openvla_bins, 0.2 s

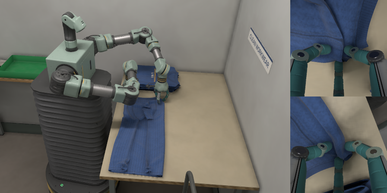R -103 8 1901, -4 81 58, -38 -55 74, 29, tips 0 -23 147, 19 11 147, -21 12 147. L 101 22 1896, -4 82 58, -66 -45 60, 29, tips 0 20 147, 21 -12 146, -20 -11 147. Base. Camera 1936, 4 -81 -58

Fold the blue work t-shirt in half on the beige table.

129 128 128 128 128 128 35 128 130 128 126 126 128 131 126 128 127 128 128 128 128 128 36 128 125 128 127 128 128 130 129 128 128 128 128
